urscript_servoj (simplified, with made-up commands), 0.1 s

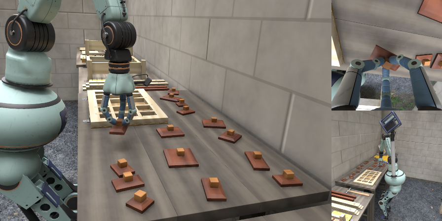R joints 47 21 129 14 25 51, 236 -277 86, 0 -1 -100, -35 -94 0, 15, tips 0 -14 143, 15 6 144, -15 6 144. Torso joints 270. Base. Camera 129 -1072 388, 29 90 -32, 96 -29 4
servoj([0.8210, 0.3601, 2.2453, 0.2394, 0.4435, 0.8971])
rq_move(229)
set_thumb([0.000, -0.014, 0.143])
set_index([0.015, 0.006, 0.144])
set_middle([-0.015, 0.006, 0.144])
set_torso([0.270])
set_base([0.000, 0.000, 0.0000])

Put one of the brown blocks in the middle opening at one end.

servoj([0.8209, 0.3562, 2.2412, 0.2335, 0.4538, 0.9032])
rq_move(255)
set_thumb([0.000, 0.000, 0.135])
set_index([-0.010, -0.004, 0.128])
set_middle([0.010, -0.004, 0.128])
set_base([0.000, 0.000, 0.0001])
